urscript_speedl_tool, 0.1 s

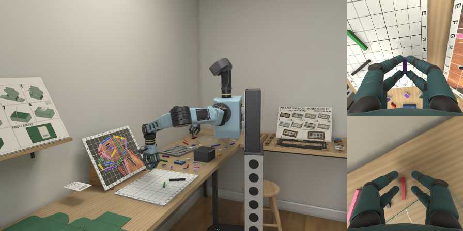R 169 543 2421, -21 92 32, 84 0 55, 25, tips 19 -21 131, 19 20 131, -19 21 131, -19 -21 131. L -148 508 1435, 0 100 0, -79 0 62, 5, tips 19 10 131, 19 -11 131, -19 -11 131, -19 10 131. Base. Camera 585, -1 15 99, 100 4 0

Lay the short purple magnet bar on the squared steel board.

speedl(in_tool([0.003, 0.005, 0.001, 0.00, 0.00, 0.00]), a=5) # right
rq_move(198) # right
set_thumb([0.000, 0.000, 0.000]) # right
set_index([0.000, 0.000, 0.000]) # right
set_middle([0.000, 0.000, 0.000]) # right
set_ring([0.000, 0.000, 0.000]) # right
speedl(in_tool([0.183, -0.067, 0.056, 0.02, -0.01, -0.61]), a=5) # left
rq_move(255) # left
set_thumb([0.000, 0.000, 0.000]) # left
set_index([0.000, 0.000, 0.000]) # left
set_middle([0.000, 0.000, 0.000]) # left
set_ring([0.000, 0.000, 0.000]) # left
set_base([0.000, 0.000, 0.00])
